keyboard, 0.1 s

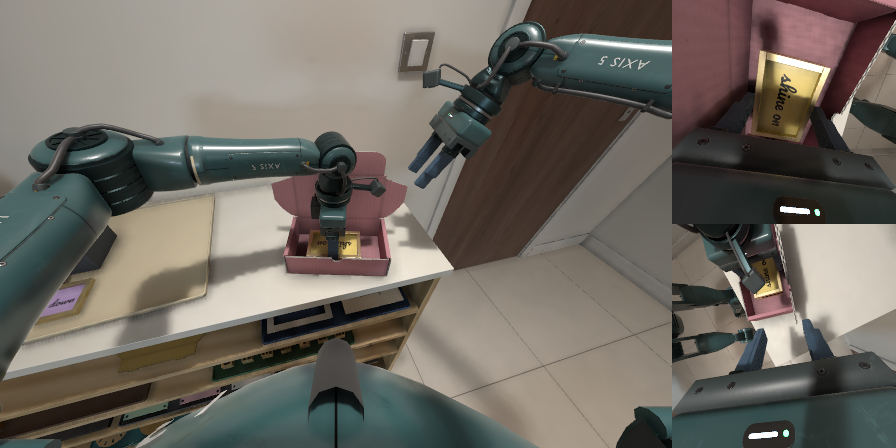R 161 236 398, -46 89 -1, 5 4 100, 50. L -4 387 360, 0 100 2, -4 2 -100, 79. Base. Head 0 43. Camera 432, 0 68 73, 100 0 0

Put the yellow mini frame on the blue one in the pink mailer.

L> f5 x13
